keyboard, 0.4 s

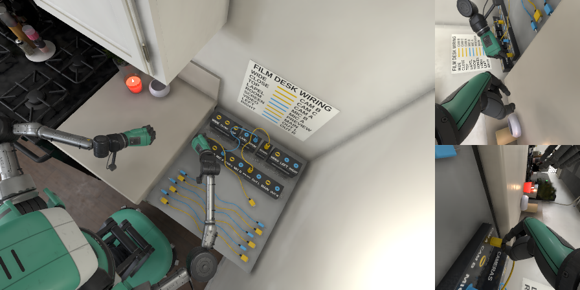R 27 957 389, 41 65 64, -84 -1 54, 0, tips 15 39 124, 19 55 127, 6 45 63, -10 43 56, -22 42 51. L -227 893 392, 8 67 74, -99 0 11, 10, tips 15 -29 124, 15 -64 125, 7 -44 74, -10 -40 66, -21 -39 60. Base. Camera 1028, 8 93 36, 100 -8 0

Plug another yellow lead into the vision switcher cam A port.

R> a7 r19 w2 L> x1
